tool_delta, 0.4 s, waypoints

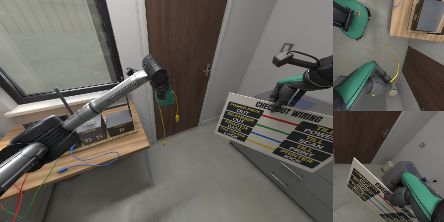R 373 226 316, 0 100 1, 40 -1 91, 0, tips 14 42 124, 20 55 125, 4 53 125, -13 51 121, -27 53 109. L 5 252 469, 33 30 90, 10 -95 28, 0, tips 13 -42 124, 18 -50 125, 3 -45 123, -9 -31 80, -18 -32 72. Base. Head 0 36. Camera 1433, 0 60 80, 100 0 0

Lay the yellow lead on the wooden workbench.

R501502418500500500500t501530485i500478489m501491495r501497499l500500500 L500579475500500500500t504477490i501514494m502507496r500501498l501500501
